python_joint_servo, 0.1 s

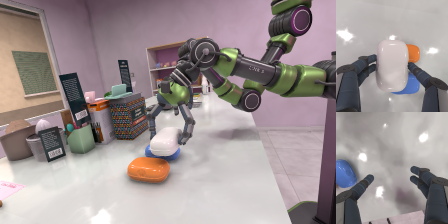R joints 13 31 110 26 -106 147, 612 -305 114, 5 -8 -100, -83 -55 0, 80, tips 0 -49 145, 12 48 147, -12 48 147. L joints -30 51 63 -7 -63 155, 771 -101 99, 36 23 -90, 68 -73 9, 65, tips 0 42 145, 12 -39 147, -12 -40 147. Torso joints 559. Camera 923 284 264, -37 -90 -23, -90 41 -12
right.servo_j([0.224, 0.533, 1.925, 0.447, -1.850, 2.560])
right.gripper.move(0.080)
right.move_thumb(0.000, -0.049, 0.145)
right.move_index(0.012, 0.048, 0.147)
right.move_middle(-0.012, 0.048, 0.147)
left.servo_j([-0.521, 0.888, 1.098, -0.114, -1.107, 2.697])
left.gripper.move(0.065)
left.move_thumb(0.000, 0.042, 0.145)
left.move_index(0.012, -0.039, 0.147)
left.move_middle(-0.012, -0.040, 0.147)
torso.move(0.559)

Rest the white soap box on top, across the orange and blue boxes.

right.servo_j([0.223, 0.534, 1.925, 0.447, -1.851, 2.561])
right.move_thumb(0.000, -0.050, 0.145)
right.move_index(0.012, 0.049, 0.147)
left.servo_j([-0.557, 1.032, 0.806, -0.155, -0.955, 2.758])
left.gripper.move(0.050)
left.move_thumb(0.000, 0.031, 0.144)
left.move_index(0.012, -0.030, 0.146)
left.move_middle(-0.012, -0.030, 0.146)
